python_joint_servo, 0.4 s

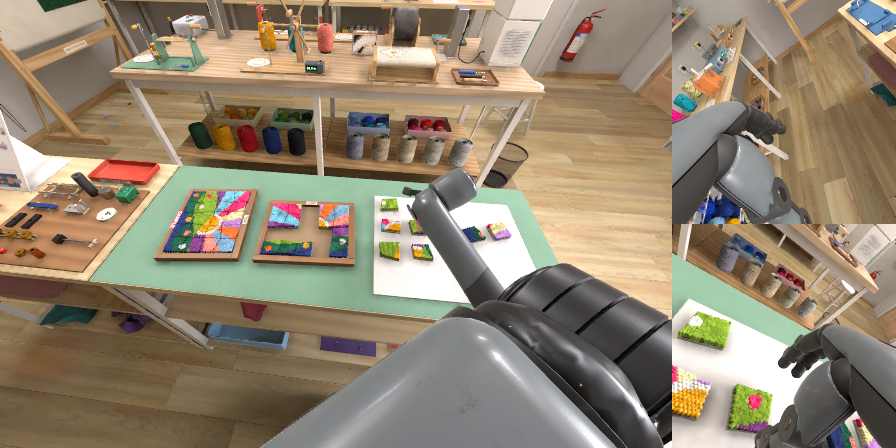R joints -18 27 15 119 4 -80 48, 402 -525 77, 1 0 -100, 60 -80 0, 70, tips 17 3 124, 28 90 125, 6 90 125, -13 40 66. L joints -13 107 14 123 68 -89 102, 483 477 309, 0 1 -100, -39 -92 0, 96, tips 17 13 122, 29 -106 123, 6 -107 125, -18 -107 121. Torso joints 682. Base. Head -31 50. Camera 116 -40 632, 54 -33 -77, -52 -85 0
right.servo_j([-0.316, 0.463, 0.270, 2.085, 0.072, -1.397, 0.835])
right.gripper.move(0.070)
right.move_thumb(0.017, 0.003, 0.124)
right.move_index(0.028, 0.090, 0.125)
right.move_middle(0.006, 0.090, 0.125)
right.move_ring(-0.013, 0.040, 0.066)
left.servo_j([-0.235, 1.863, 0.244, 2.143, 1.183, -1.550, 1.781])
left.gripper.move(0.096)
left.move_thumb(0.017, 0.013, 0.122)
left.move_index(0.029, -0.106, 0.123)
left.move_middle(0.006, -0.107, 0.125)
left.move_ring(-0.018, -0.107, 0.121)
torso.move(0.682)
base.move(0.000, 0.000, 0.000)
head.move(-0.546, 0.880)

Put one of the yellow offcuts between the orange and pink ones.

right.servo_j([-0.271, 0.440, 0.439, 1.918, -0.049, -1.528, 1.082])
right.gripper.move(0.071)
right.move_index(0.027, 0.090, 0.125)
